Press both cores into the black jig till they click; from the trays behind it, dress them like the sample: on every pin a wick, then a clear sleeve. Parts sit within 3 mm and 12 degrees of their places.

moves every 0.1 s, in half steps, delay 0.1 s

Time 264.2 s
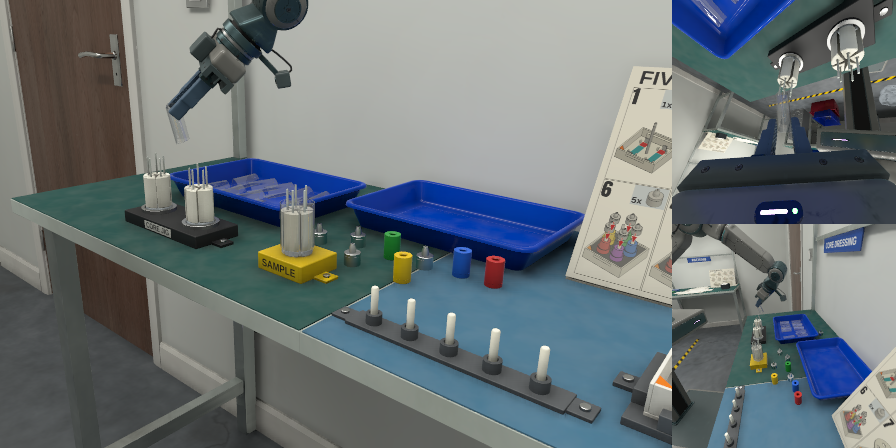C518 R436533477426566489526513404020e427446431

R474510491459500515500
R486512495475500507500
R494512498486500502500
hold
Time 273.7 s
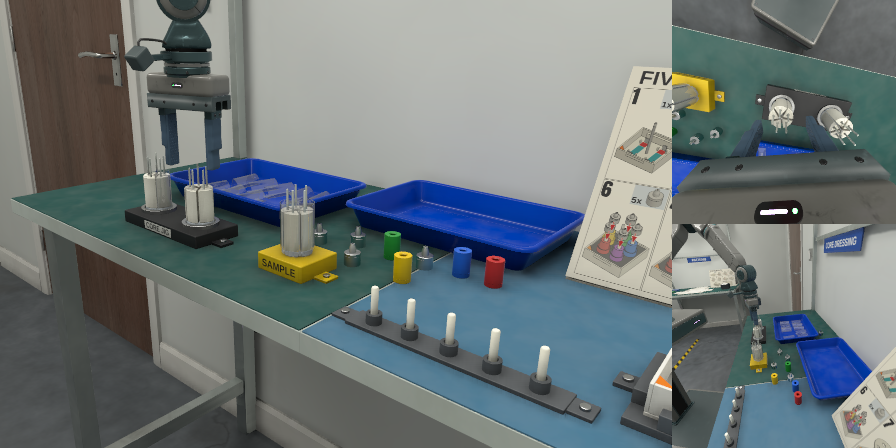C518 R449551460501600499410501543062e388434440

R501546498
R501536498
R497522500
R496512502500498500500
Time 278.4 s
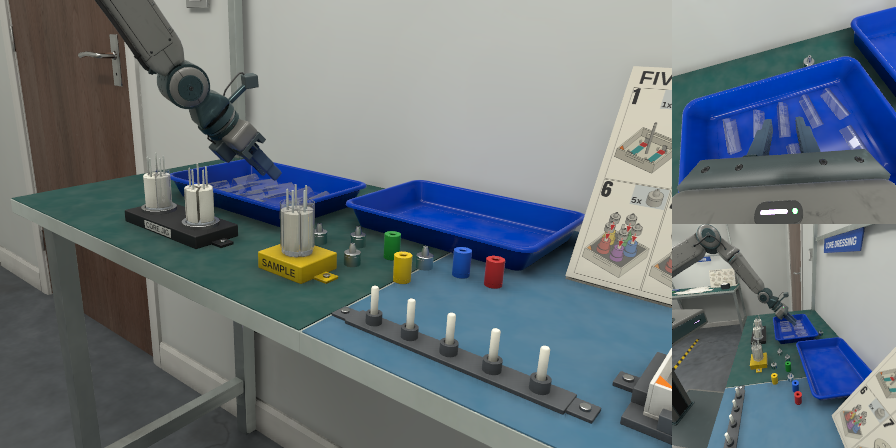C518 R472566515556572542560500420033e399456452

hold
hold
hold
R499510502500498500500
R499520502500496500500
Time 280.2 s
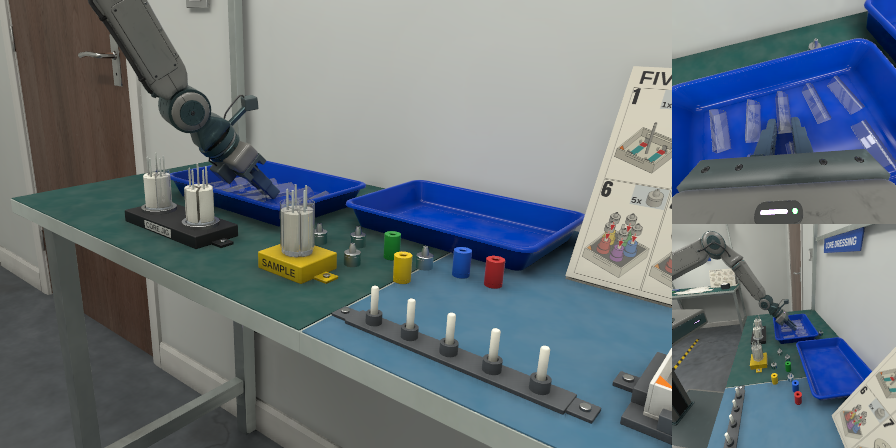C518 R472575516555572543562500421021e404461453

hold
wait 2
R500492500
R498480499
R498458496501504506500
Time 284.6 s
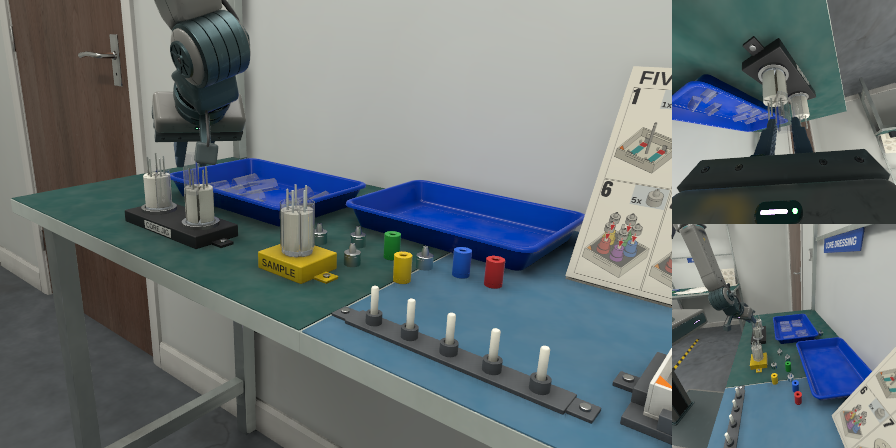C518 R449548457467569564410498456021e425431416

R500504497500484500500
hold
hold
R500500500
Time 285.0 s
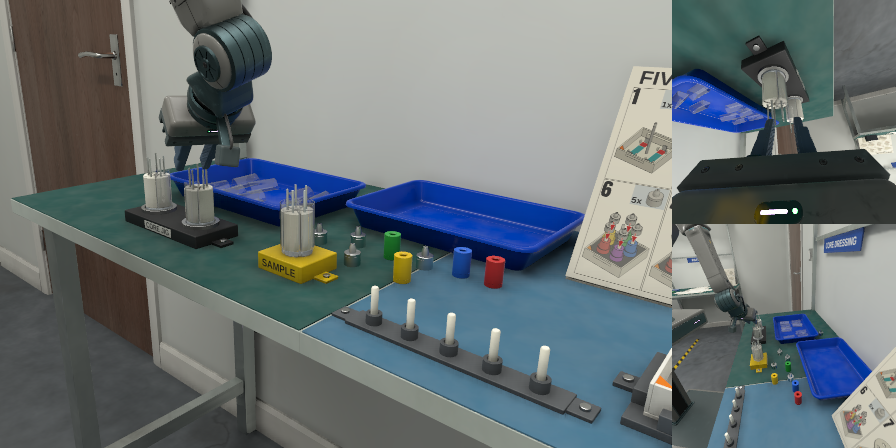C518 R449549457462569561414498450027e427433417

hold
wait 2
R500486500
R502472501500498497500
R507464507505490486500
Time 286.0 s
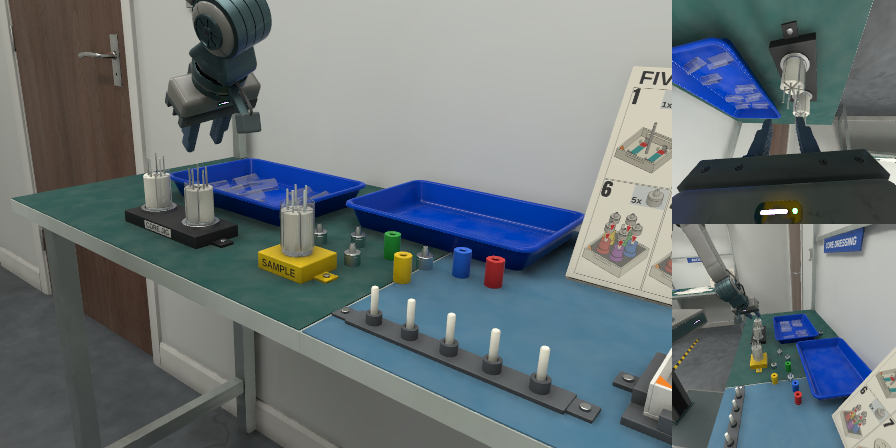C518 R455541463473573562431530434033e421427415

R566504562518446417500
R568508566513444413500
R571514566509442413500
R570520568503442411500
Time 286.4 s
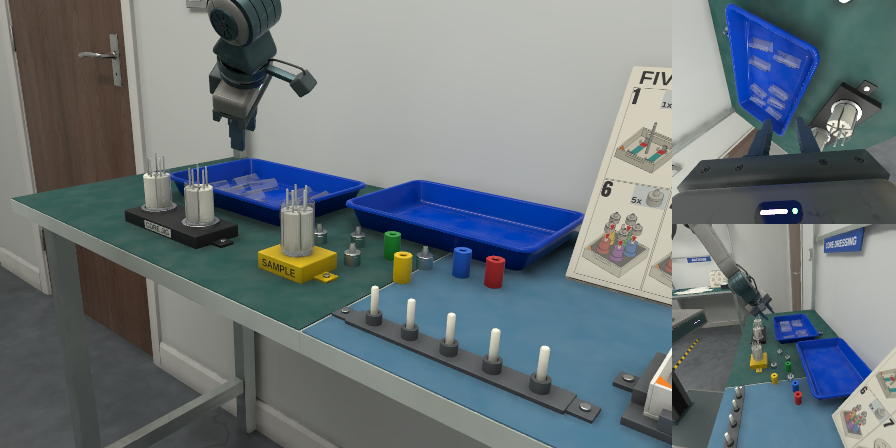C518 R469542476494578562491561422033e420429419

R570528568499442413500
R569536565493442414500
R566544562487442416500e504552552
R559554558482446423500
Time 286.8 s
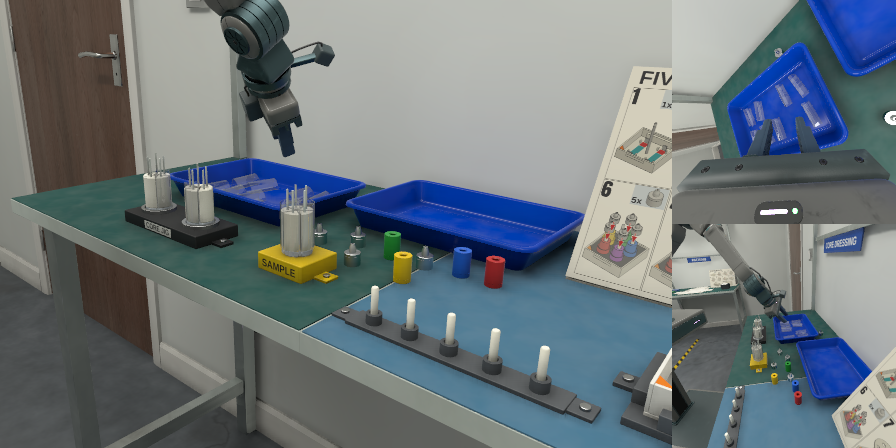C518 R485550491518579559564536432033e422438428

R552560550482452430500
R540566537483462445500
R526564522487472461500
R513552509492484477500
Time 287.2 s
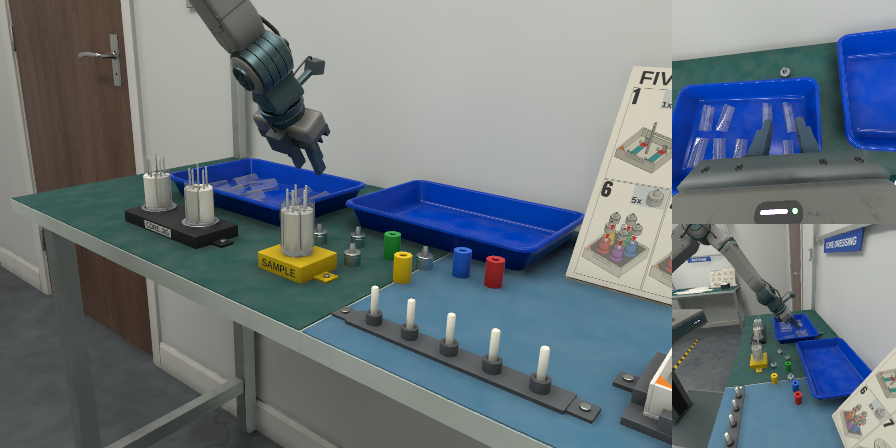C518 R492561498530577556585505448033e422451438

R505538504497492488500
R503518500
hold
R501500498
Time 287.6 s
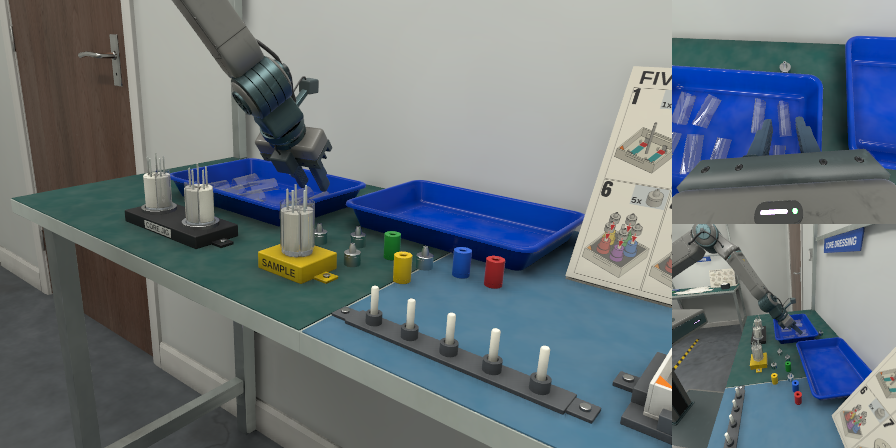C518 R493566498532576556587500451033e421455442

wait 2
R500510497
R500522497500498500500
R500532497
R500534500500498500493
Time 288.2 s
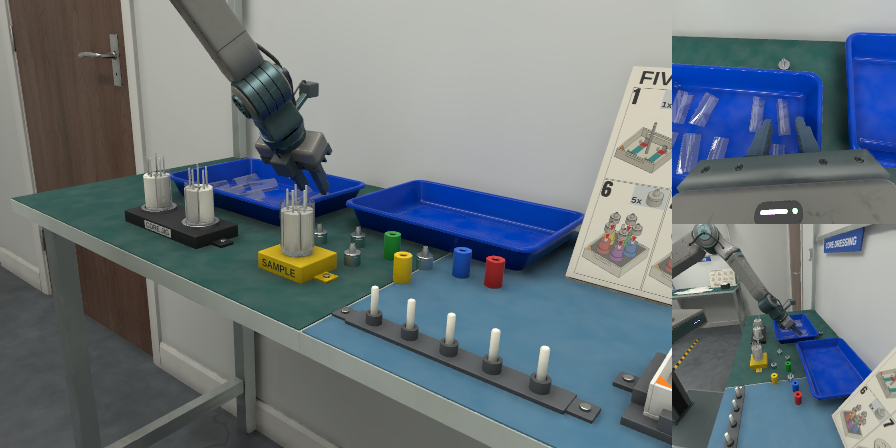C518 R493569498532576556588499452033e422458443

R498530499
R500522500
R500514500
R500508500
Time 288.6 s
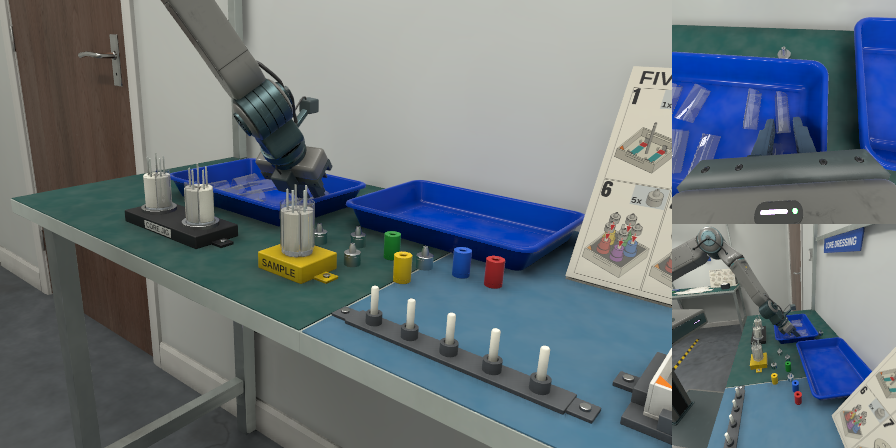C518 R493575498531577556588500452026e423462444

hold
hold
R500502500499500502497
R500500500
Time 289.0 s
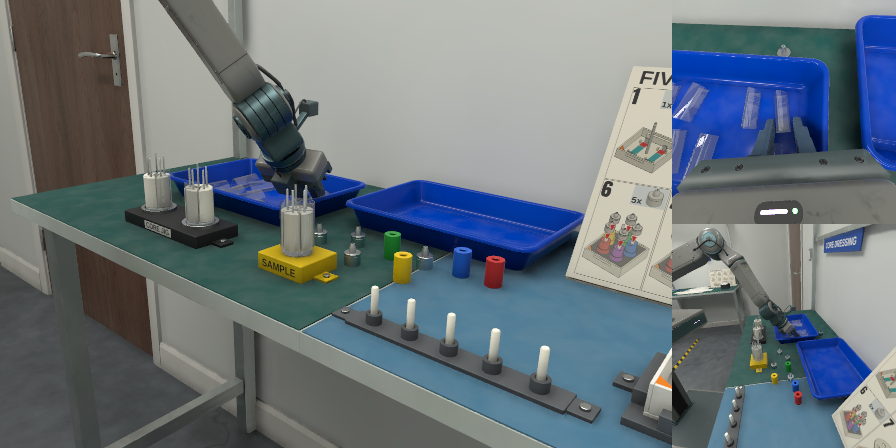C518 R493575498531576556588499452023e423462444

R500500500502500501497
hold
R500500500500500500500
hold
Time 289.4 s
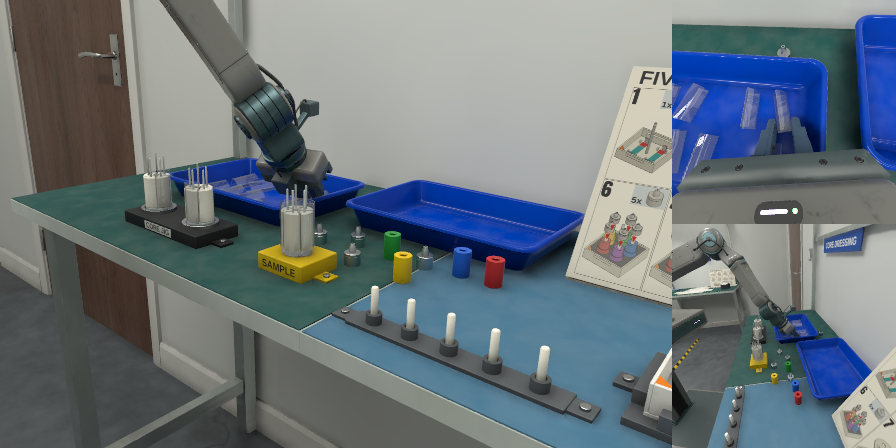C518 R493575498531576557588500452021e423462444

hold
hold
R500492500
R498482499502502501500
R494464498504508505500
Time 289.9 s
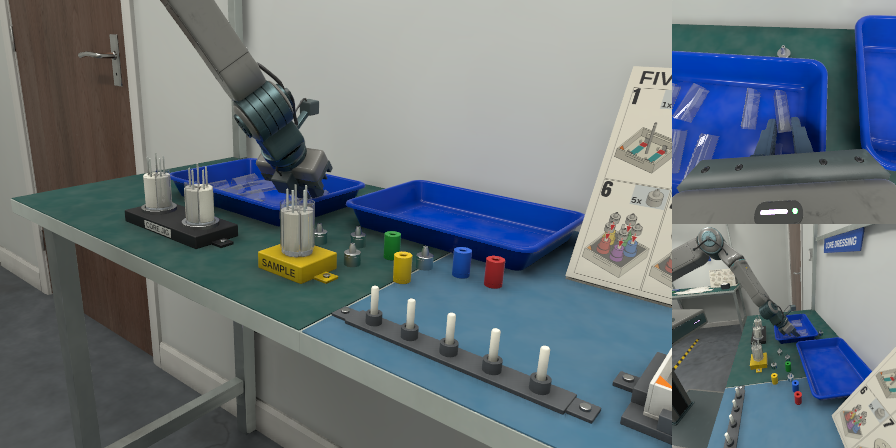C518 R493573498531576557588500452021e422461444

R487448498506516512500
R476430495512530521500
R460418491519546531500
R441418487527560542500
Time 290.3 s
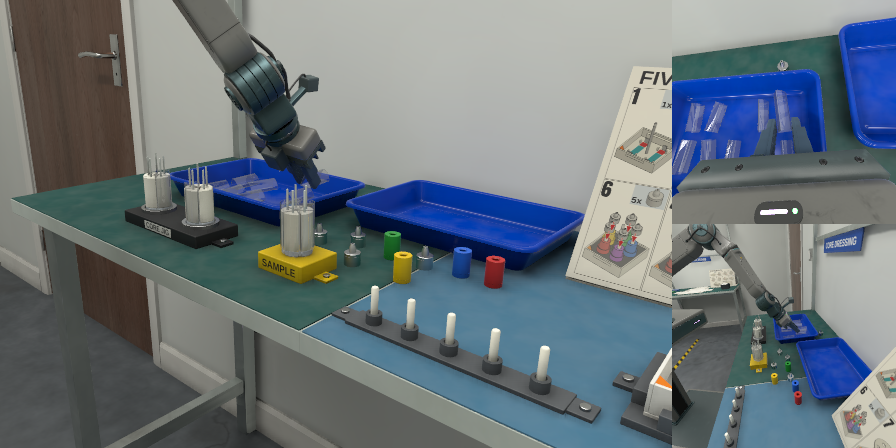C518 R488560496532576557575516435021e420448438

R426422486532570548500
R420434484536576553500
R418442483538578557500
R417452482539578558500
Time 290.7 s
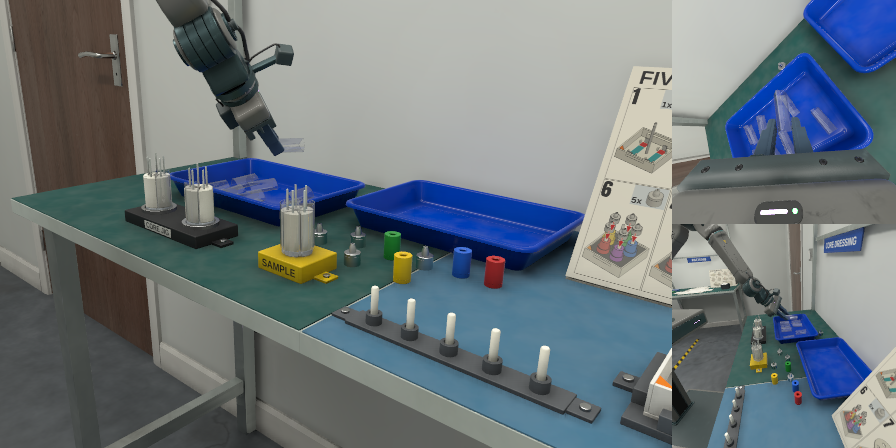C518 R470545493536573558512558420021e410431429

R418456483539578558500
R420462481539578558500
R422466481541578556500
R426470479542576558500
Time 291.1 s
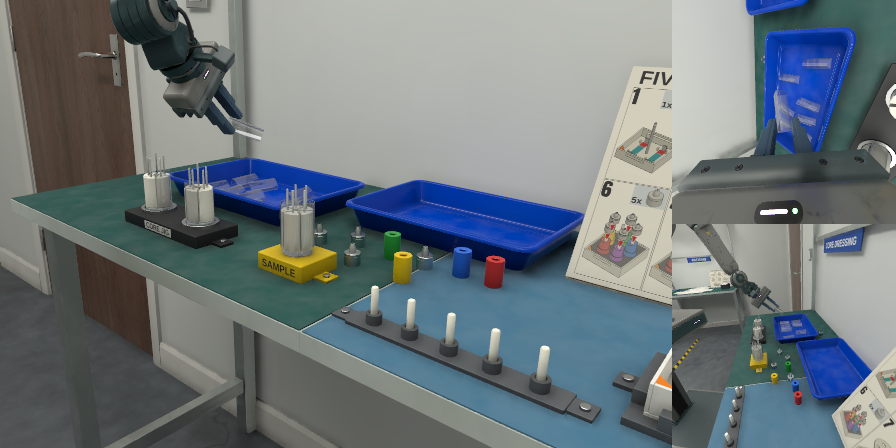C518 R455538490539571559454570446021e400422422

R428474477545576557500
R432478475545574557500
R432482475545574557497
R436486476545572557496
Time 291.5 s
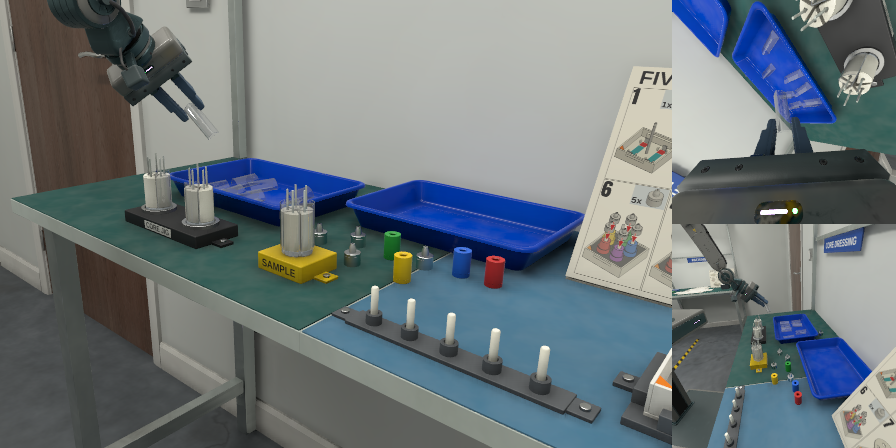C518 R438533485544568559412546512020e393415415

R440492474546568556508
R450498474544562552500
R459504478539554545500
R470510483529542536500
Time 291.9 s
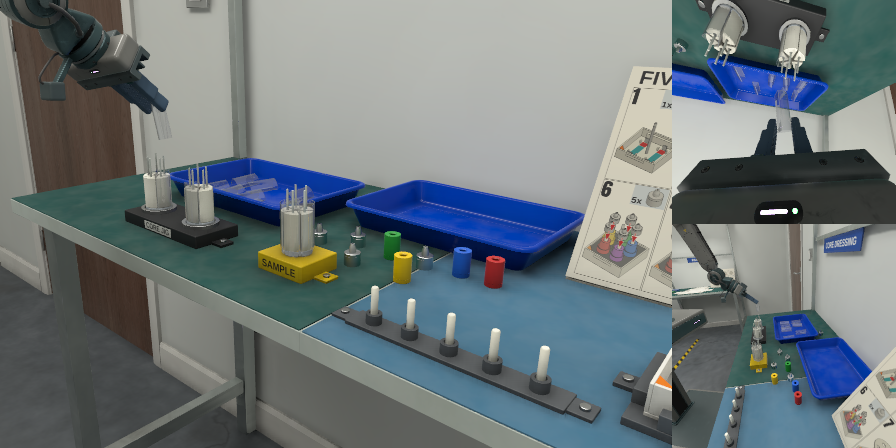C518 R428532480546565560418505557020e392413411

R480514490521530525500
R489514495514518515500
R497510498507510507500
hold
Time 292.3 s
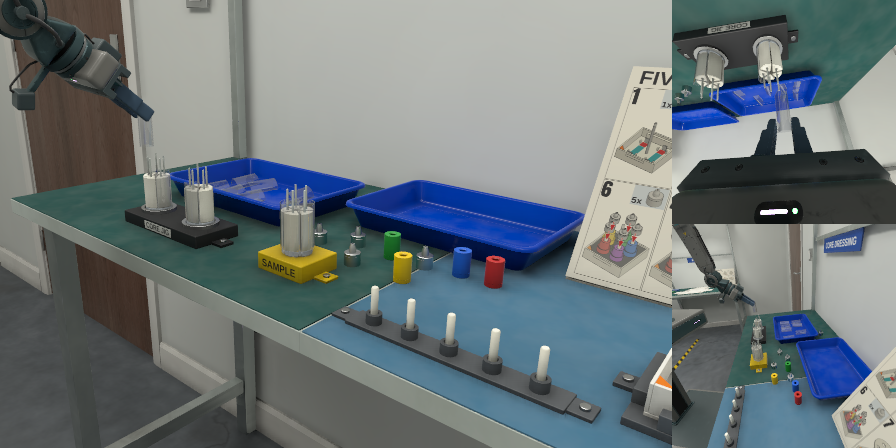C518 R426535479547564560425493566020e394415413

hold
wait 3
R501504498500494500500
R501508498498488499500
R501510498497484498500
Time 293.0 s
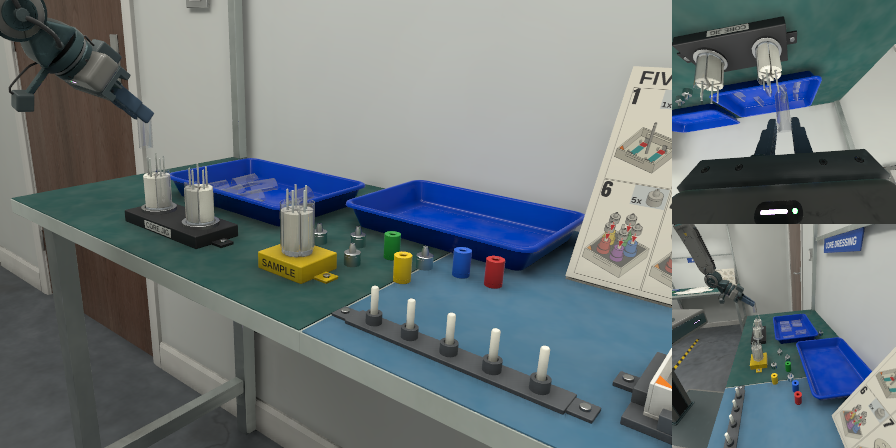C518 R426535479546564561424493565020e395415413

R500510500497482498500
R500512500497482498500
R500512500498482499500
R500514500498486499500
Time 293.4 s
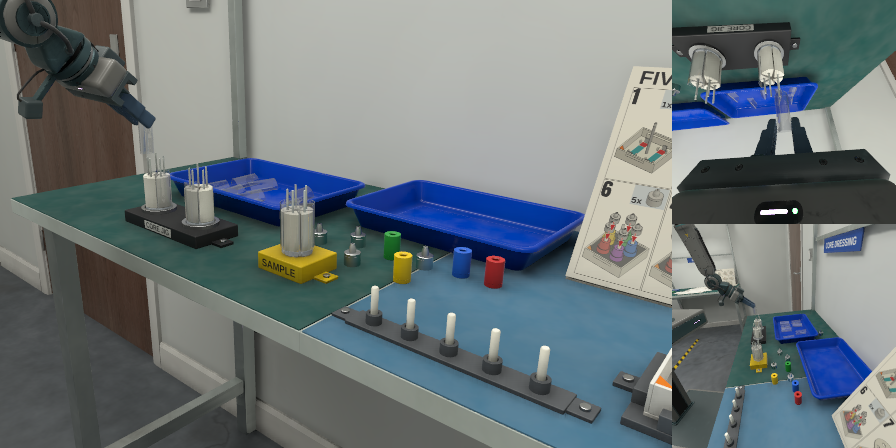C518 R427538479539565565416496555020e399416414

R500516500500492500500
R500520500500496500500
R500526500
R500526500
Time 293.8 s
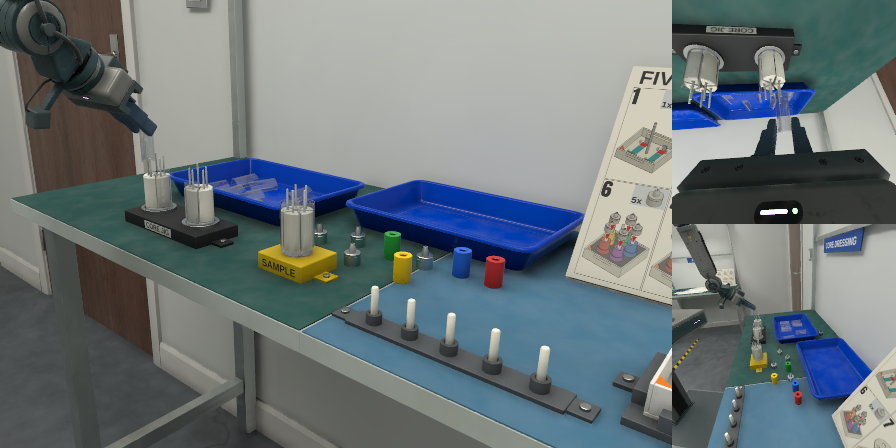C518 R426541479536565567413496550020e403419417

R500522500
R500518500
R500516497500502500500
R500514497500508500500
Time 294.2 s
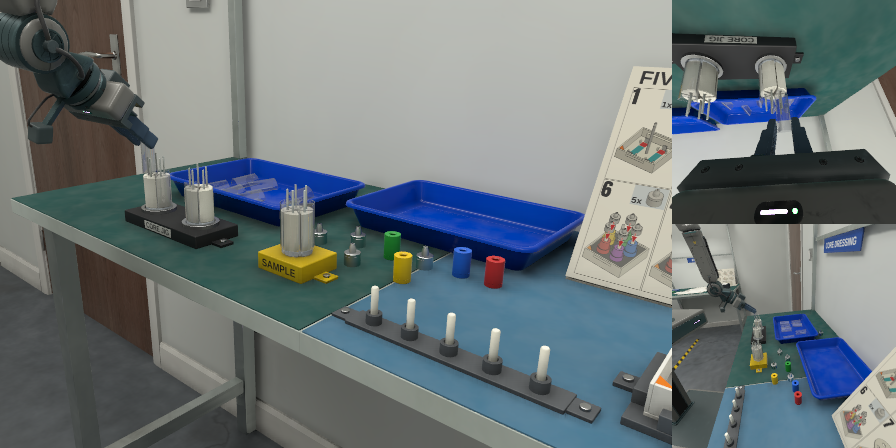C518 R427546479536565567414496550020e405422420

R498512499500516500500
R499508502498522499500
R500506500498522499510
R500504500501514498506
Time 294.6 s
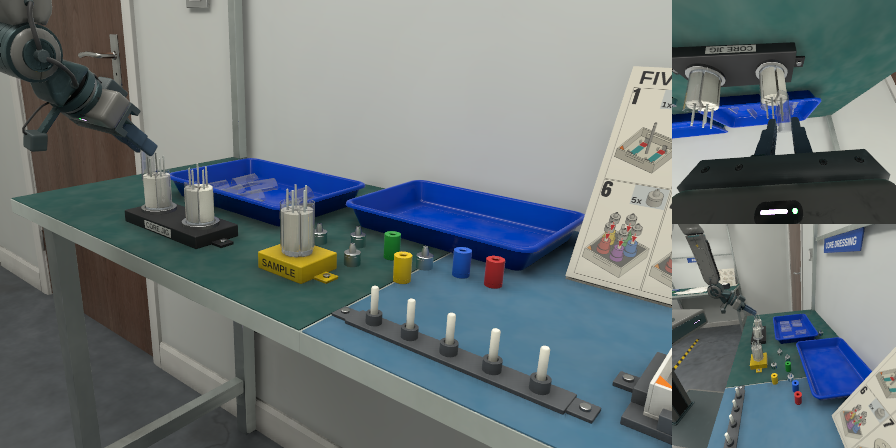C518 R426548479543565562420497560025e401424425

hold
R501500498
hold
hold
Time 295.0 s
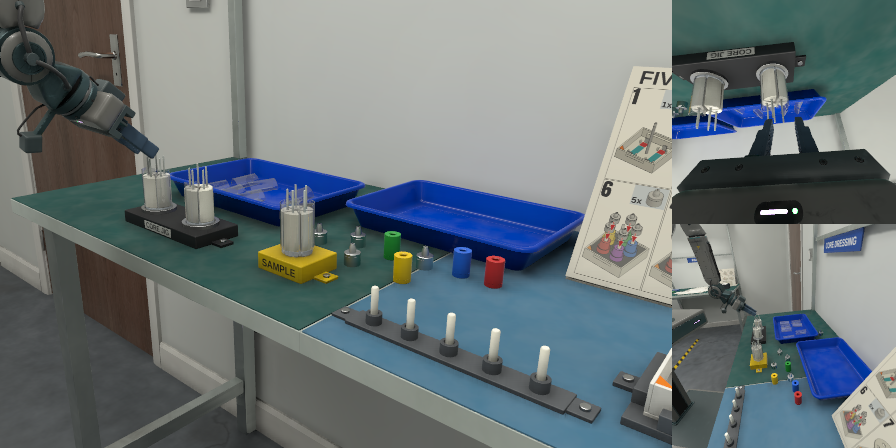C518 R426549478546565561422497563030e401424426

hold
hold
hold
R500484500
R502470501498500499500
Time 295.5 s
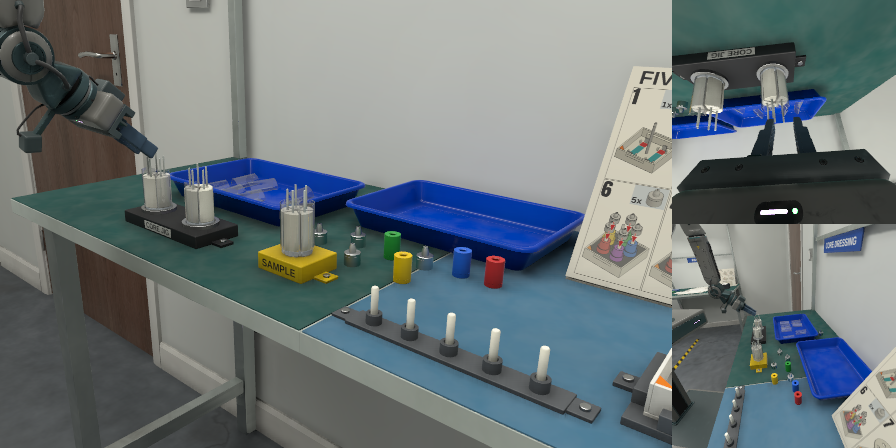C518 R426548479546565561422497563026e400424425

R508466506491500491500
R518472513483500483507
R532484523468494469500
R547492531454484457500
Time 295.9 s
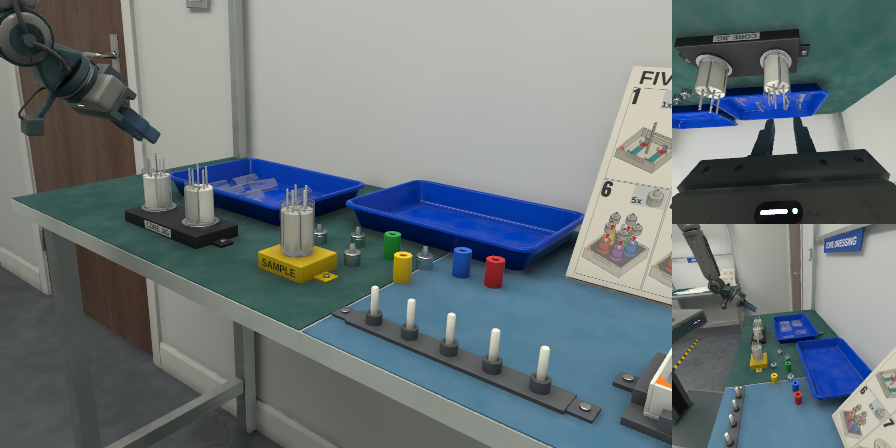C518 R429542480552566555422508563033e392420423

R553504533441468452500
R553508533434456452500
R549512531431446455500
R545514530429436458500
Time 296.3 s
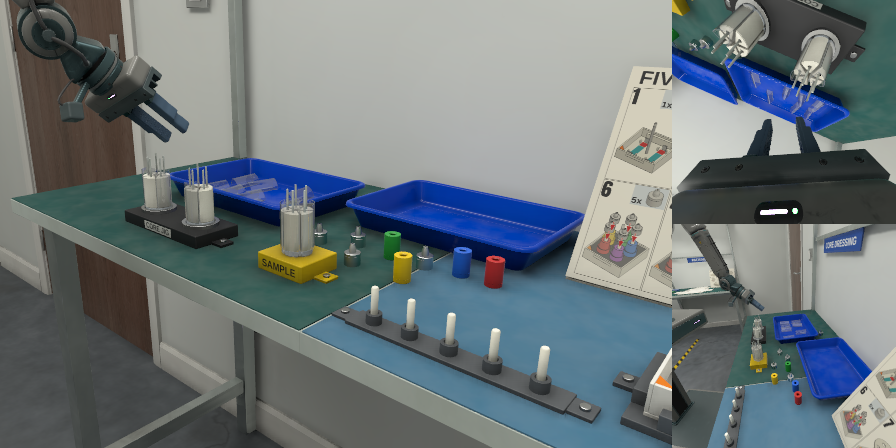C518 R440543487562567541421554529033e382425431

R542518528429430461500
R540518527431426465500
R536520521435422468500
R535522520436420469500
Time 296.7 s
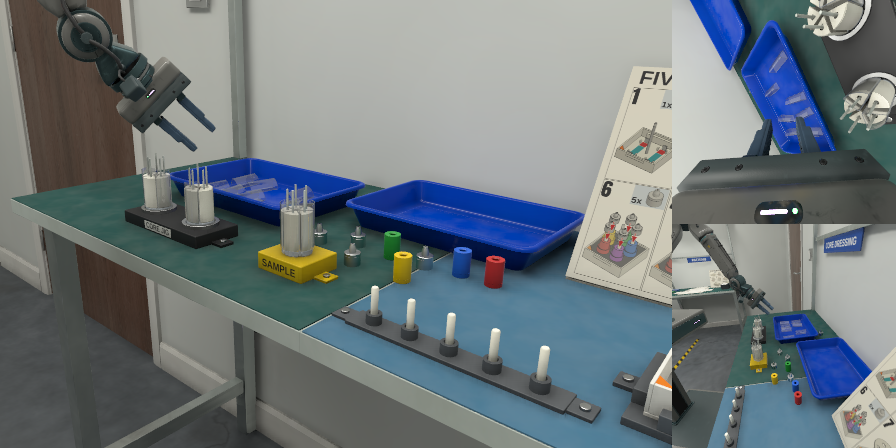C518 R449547493559572537446569452033e377432439

R532524518439418471500
R528526520442416471500
R527528517447414471500
R525534516448412472500
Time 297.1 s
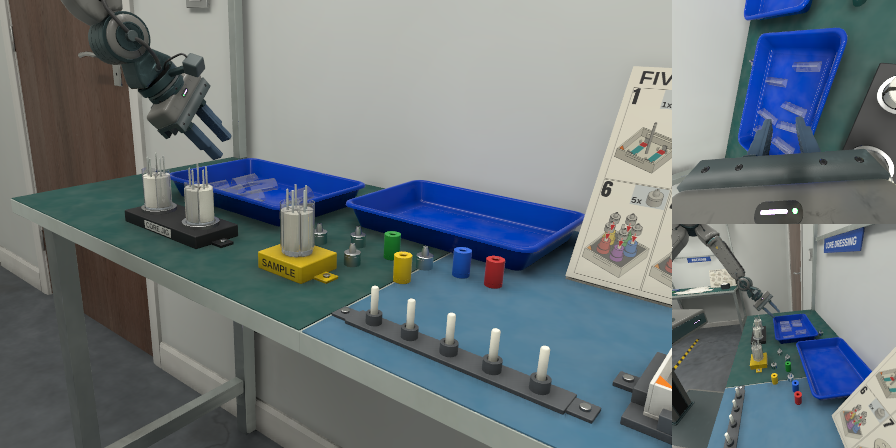C518 R455551497553576538494548413033e384436442

R524536515451414472500
R519542514456416473500
R512544511465428477500
R510542507476444482500e549524504
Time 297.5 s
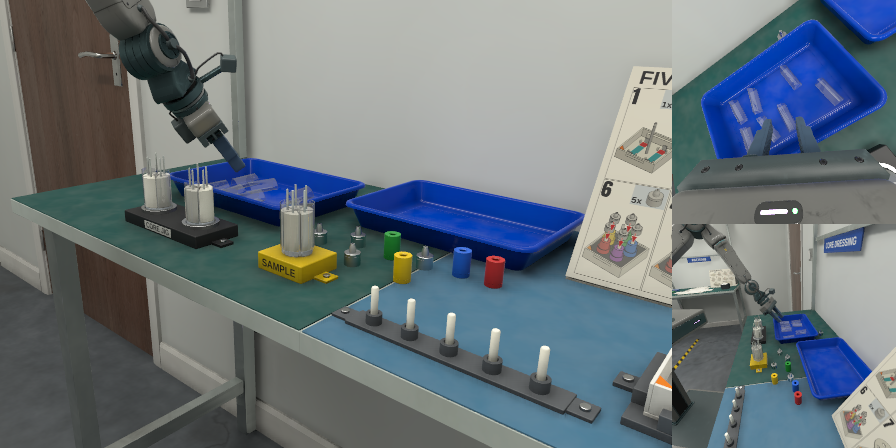C518 R459560500543581540554512417033e396441444

R505536504485464489500
R502528501492480494500
R498516499
hold
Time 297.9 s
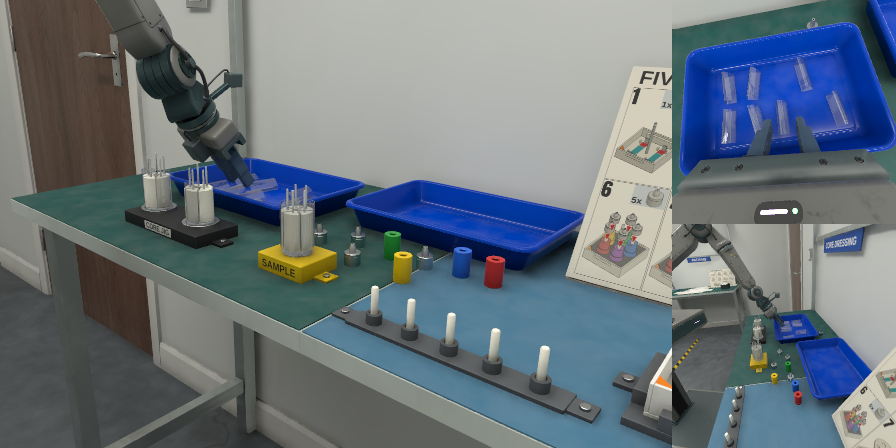C518 R460567500540582541573500431033e401445445

hold
hold
R500500500
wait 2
R499510502500498500500
R496522502500496500500
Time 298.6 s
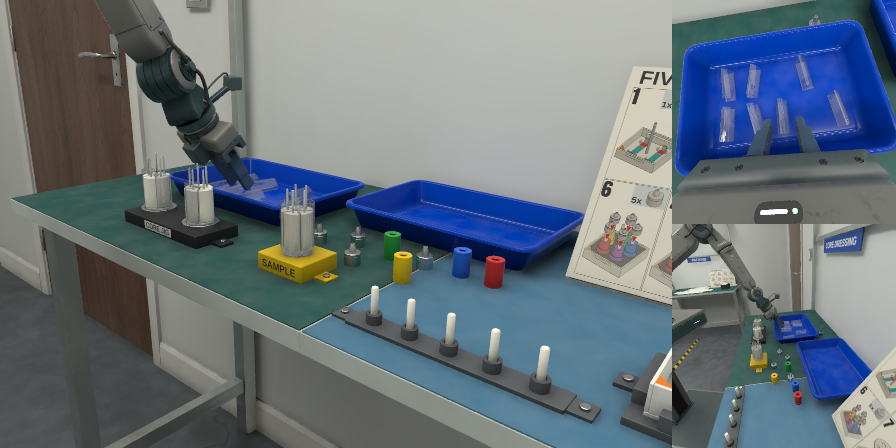C518 R460567500539582542573500431033e401445445

R499532502500496500500
R499534502500498500493
R500530500
R500522500
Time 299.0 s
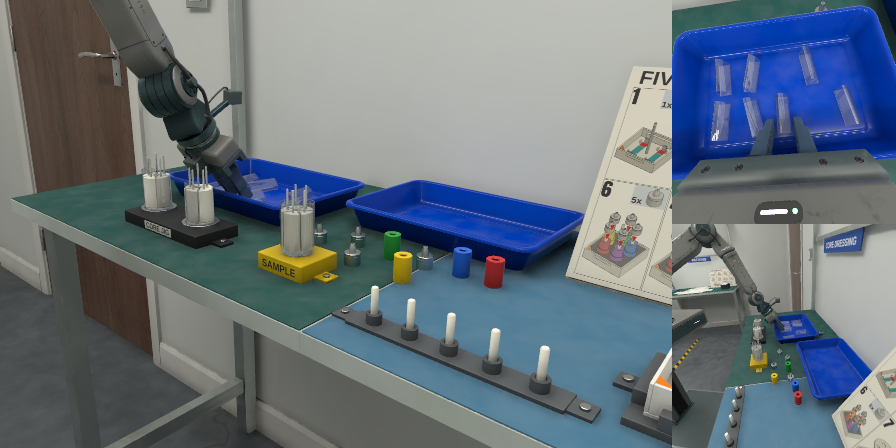C518 R460574501539582542574500433026e402450448

R501514498
hold
hold
R498502499500500500497
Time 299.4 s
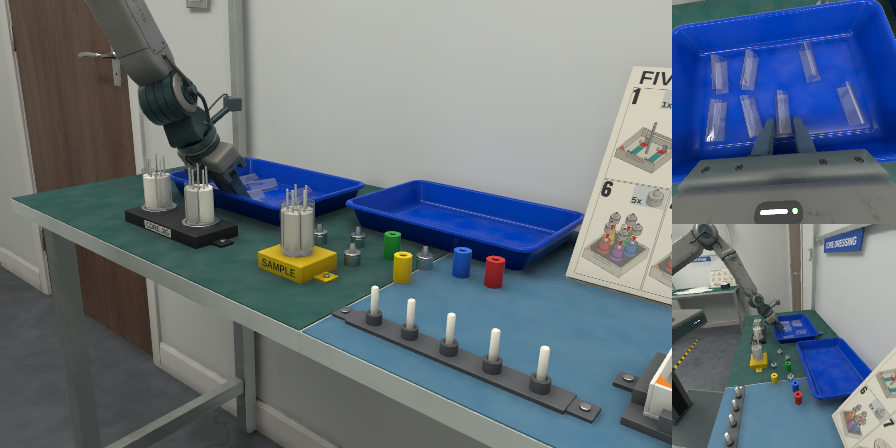C518 R460575501539582542574500433026e402451449

R498500499
hold
R500500500499500502497
hold
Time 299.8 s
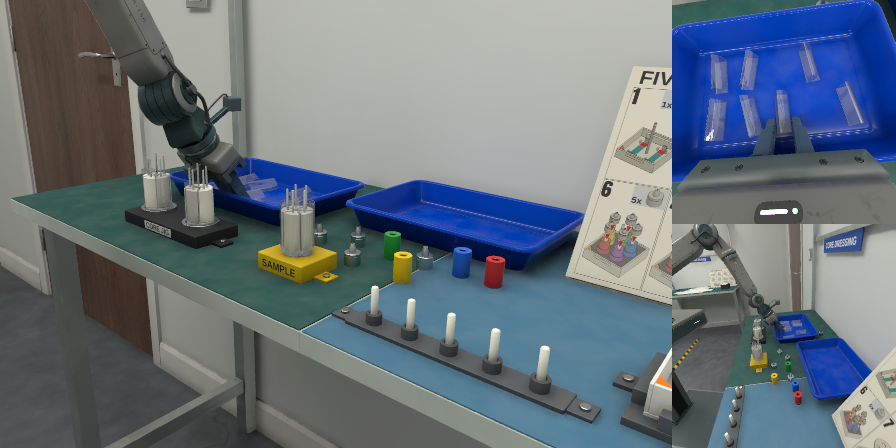C518 R460575501539582542574500433021e402451449

hold
R500500500500500500497
hold
R500500500500500500496
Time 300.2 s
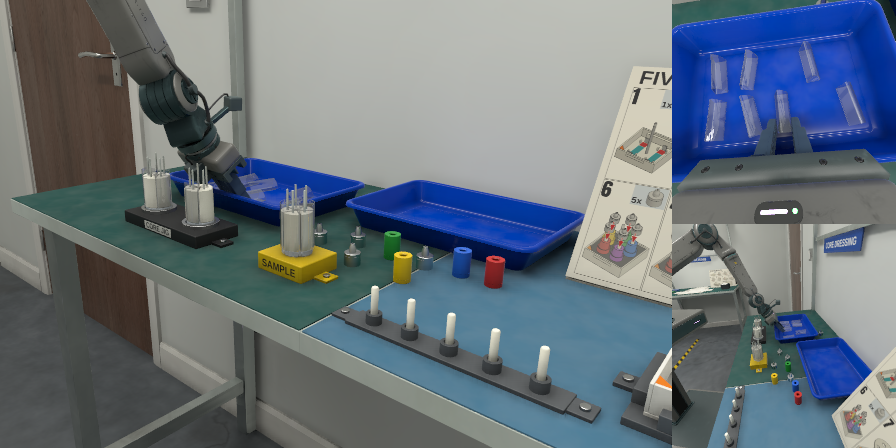C518 R460575501539582542574500433020e402451449

R500500500500500500508
hold
hold
R500494500
R498484499
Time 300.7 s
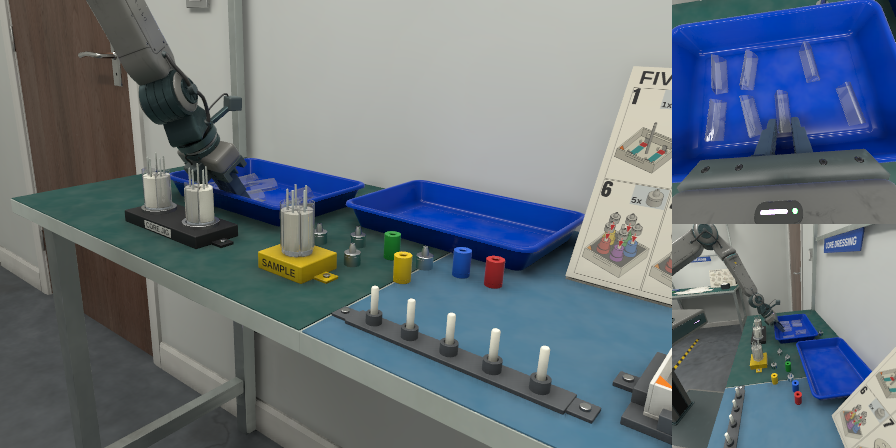C518 R460575501539582542574500433020e402451449

R500464497498502503500
R497446493495504506500
R497424483489512515500
R494410471482518524500
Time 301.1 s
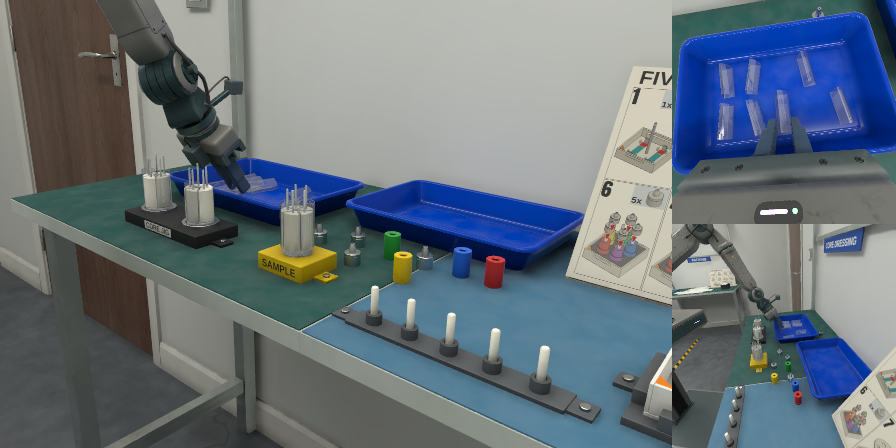C518 R459562498535587536570501428020e404442442

R493404458476524537500e565428404
R490406446469528547500
R486418438462530556500
R485428432457530563500
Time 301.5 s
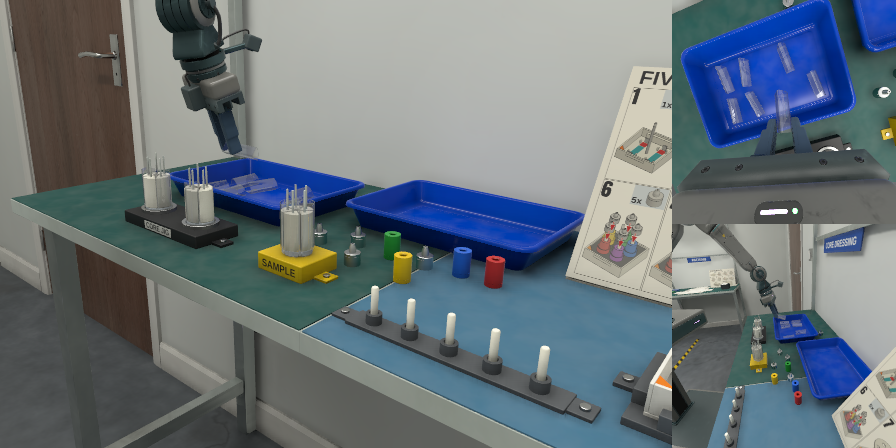C518 R457546488513598514555504417020e415430424

R487442426456530572500
R487450422455528576500
R489462420457526577500e576562498
R490470421461524575500
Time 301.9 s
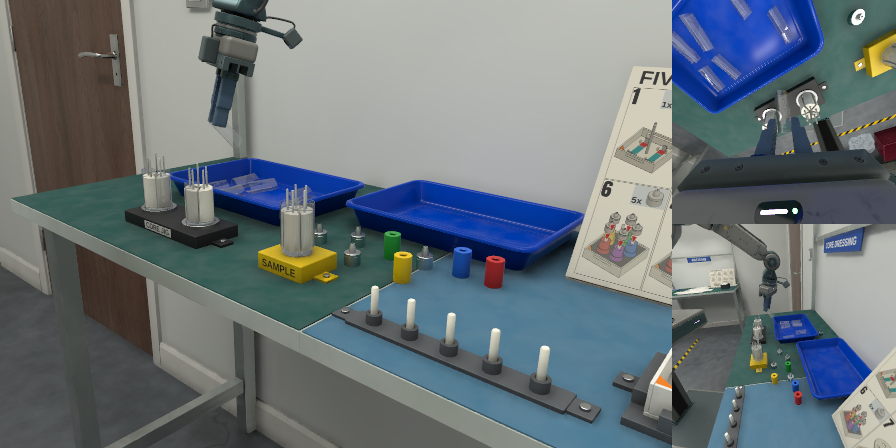C518 R454535471458589484534499406020e430438420

R491482427468522571500
R494494434476518564500
R498504449484514550500
R497510466490510535500
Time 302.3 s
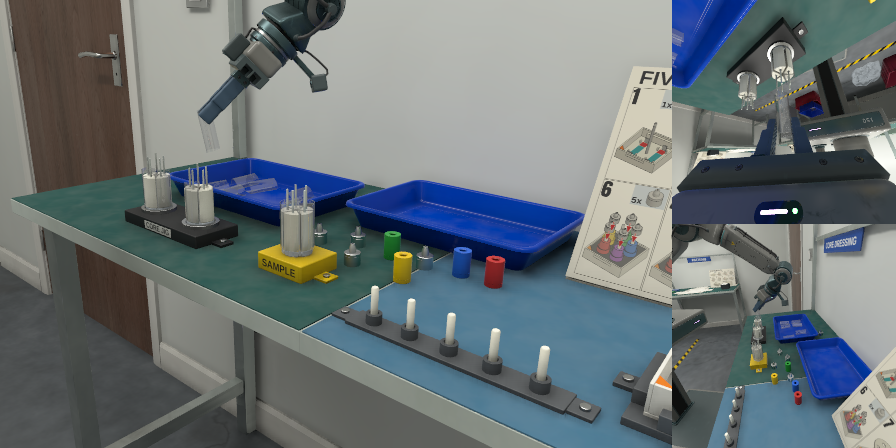C518 R453534459424562480523497403020e443451417

R498512482496506519500
R499512492499504509500
R500508497
hold
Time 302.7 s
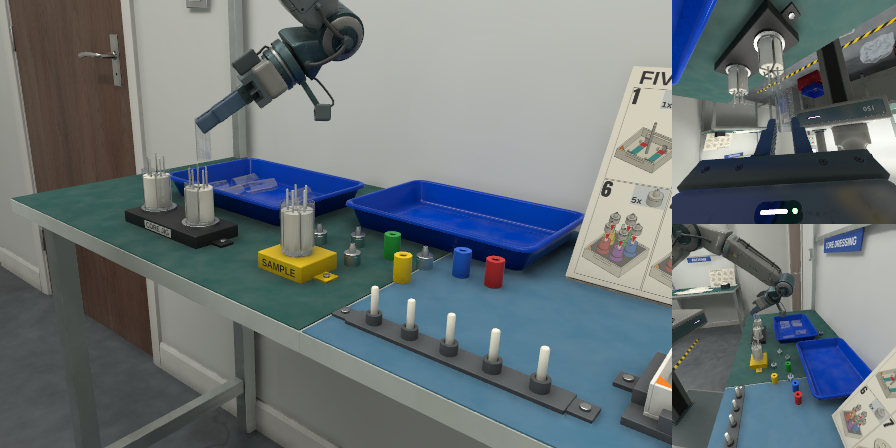C518 R452536457420557481521497402020e447455416

R500500500500500500500
hold
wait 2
R501506498500504500500
R504514498500510500500
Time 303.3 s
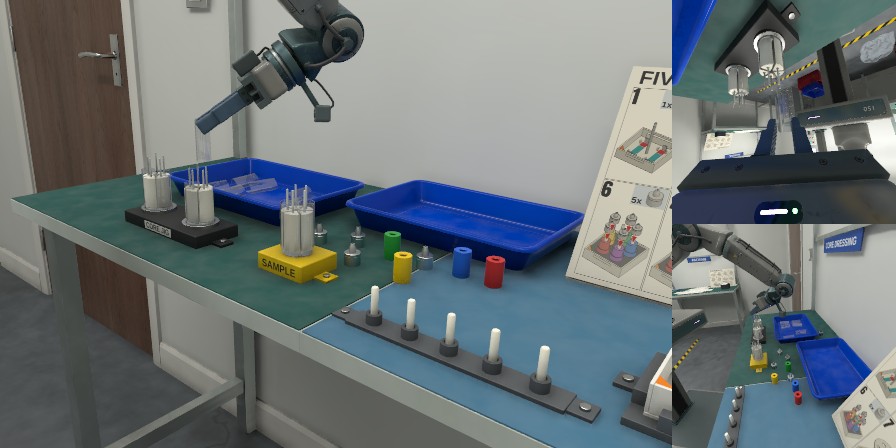C518 R452536457420557483519497402020e447455416

R505522496500510500500
R502526497500506500500
R501526498
R500526500
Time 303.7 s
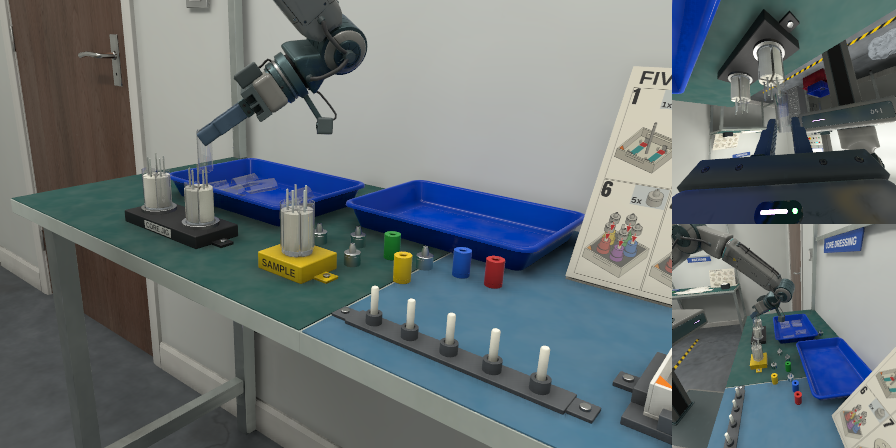C518 R453541457419557486515497401020e448457415

R500522500
R500518500500502500500
R499512502500508500500
R498508503500514500500
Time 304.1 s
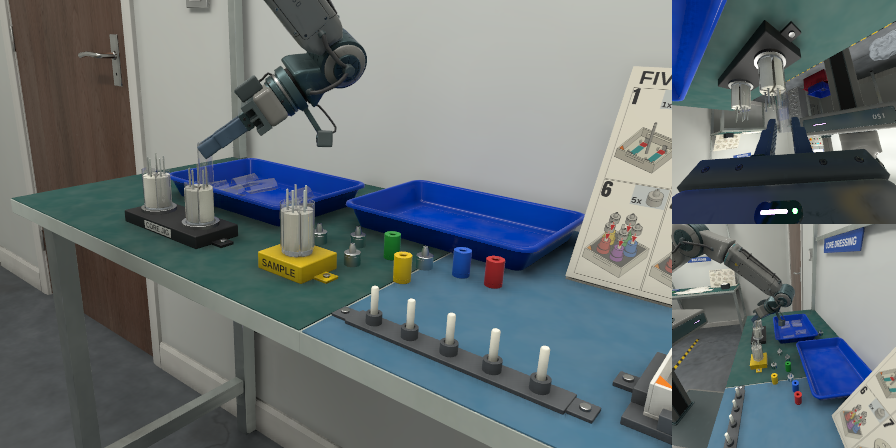C518 R453545457419557487513497401020e450459415

R496506502500512500500
R496506502
R499510502500502500500
R500510500
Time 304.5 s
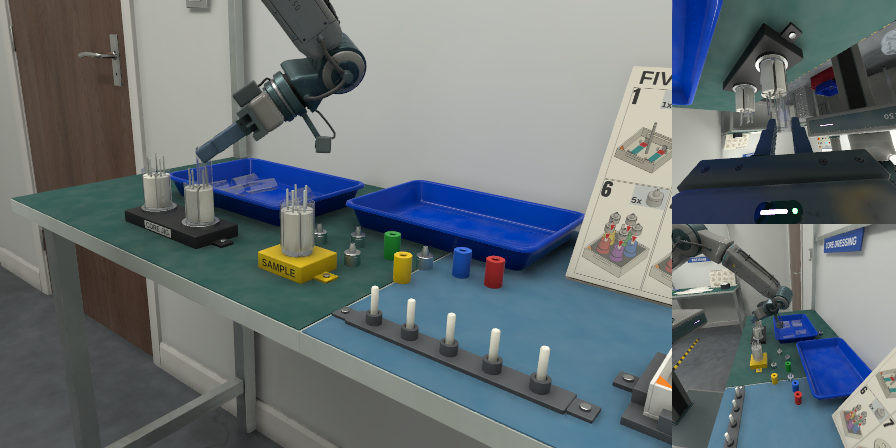C518 R452547458418557492507497400020e450459414

R501508498500492500500e496508512
R501504498500484500500e493512520
R500504500500478500500
R500504500500478500510
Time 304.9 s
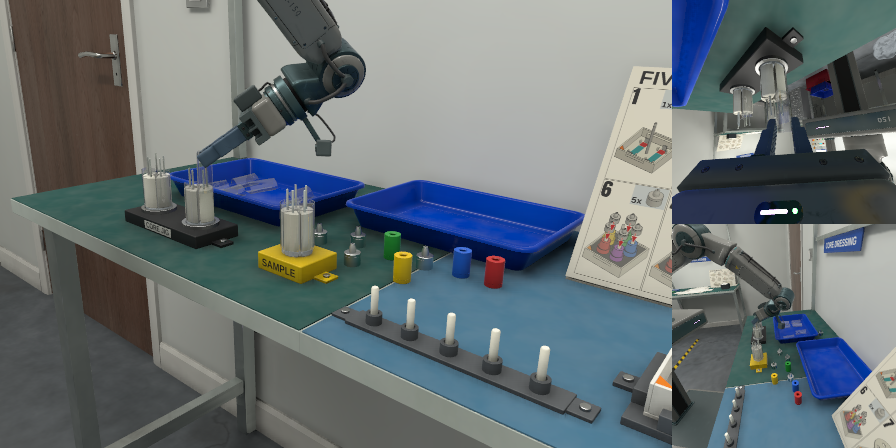C518 R453548457420557483519497402020e449462417

R500502500500486500506
hold
hold
hold
